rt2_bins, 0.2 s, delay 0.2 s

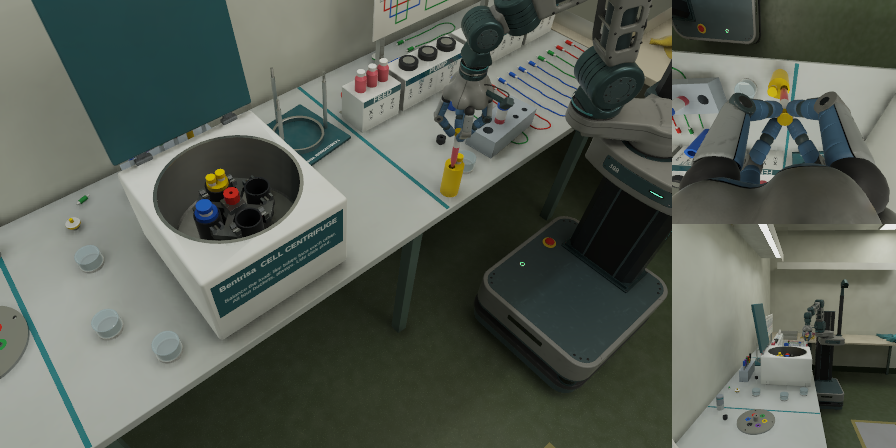R 439 -289 218, 0 0 -100, 76 -65 0, 17, tips 0 -16 156, 18 0 155, 0 20 156, -18 0 155. Base. Camera 1267 300 1053, -39 -51 -77, -78 62 -1

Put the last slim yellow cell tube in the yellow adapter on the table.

0 128 128 106 128 128 128 252 128 128 128 128 128 128 128 128 128 128 128 128 128 128 128
